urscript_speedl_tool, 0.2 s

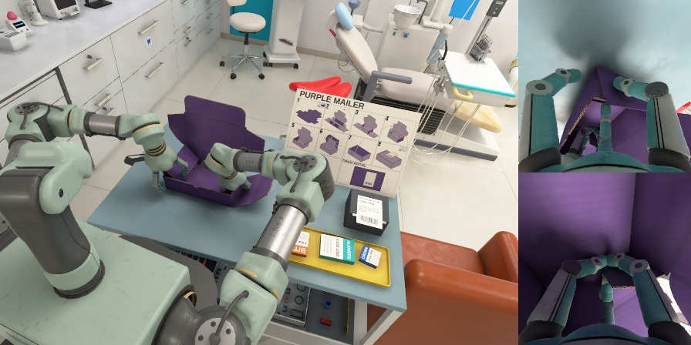R -5 792 757, 19 88 44, 75 -42 51, 0, tips 0 -3 145, 6 6 146, -8 10 146. L -228 759 746, 11 97 22, -67 -9 74, 57, tips 0 23 145, 39 -23 146, -36 -18 147. Base. Camera 809, 6 69 72, 100 -9 0

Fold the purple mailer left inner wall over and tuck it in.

speedl(in_tool([0.000, 0.000, 0.000, 0.00, 0.00, 0.00]), a=5) # right
rq_move(254) # right
set_thumb([0.000, 0.000, 0.000]) # right
set_index([0.000, 0.000, 0.000]) # right
set_middle([0.000, 0.000, 0.000]) # right
speedl(in_tool([0.023, -0.006, 0.014, 0.00, 0.15, -0.01]), a=5) # left
rq_move(180) # left
set_thumb([0.000, 0.000, 0.000]) # left
set_index([0.000, 0.000, 0.000]) # left
set_middle([0.000, 0.000, 0.000]) # left
set_base([0.000, 0.000, 0.00])
